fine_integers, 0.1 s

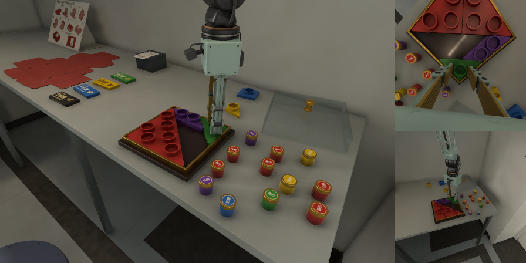R 688 -441 877, 0 0 -100, 74 68 0, 52. Base. Camera 203 -745 1236, 65 50 -57, 61 -79 1
68814,-44100,87750,12651,28725,-23,5165,0,0,0

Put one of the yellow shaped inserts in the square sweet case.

68813,-44100,88450,12654,28723,-22,5167,-20,1,-1
